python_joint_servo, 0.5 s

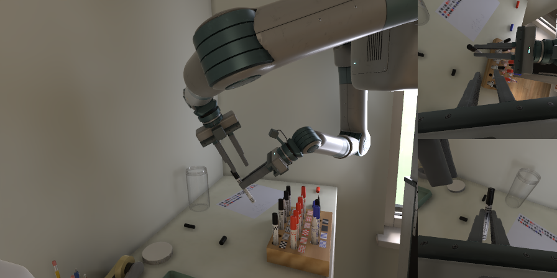R joints -10 12 -42 123 -40 -73 50, 469 -110 182, 79 -12 -60, -14 -99 2, 15. L joints 76 17 -97 92 103 -73 -13, 482 -36 276, -40 -22 -89, -91 -6 42, 33. Torso joints 921. Base. Camera 476 742 530, 12 -97 -21, -99 -11 -8
right.servo_j([-0.175, 0.203, -0.726, 2.148, -0.693, -1.280, 0.874])
right.gripper.move(0.015)
left.servo_j([1.325, 0.296, -1.701, 1.599, 1.797, -1.278, -0.231])
left.gripper.move(0.033)
torso.move(0.921)
base.move(0.000, 0.000, 0.000)

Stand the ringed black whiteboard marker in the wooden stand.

right.servo_j([-0.150, 0.256, -0.887, 2.162, -0.752, -1.237, 0.705])
right.gripper.move(0.009)
left.servo_j([1.251, 0.258, -1.707, 1.507, 1.785, -1.256, -0.323])
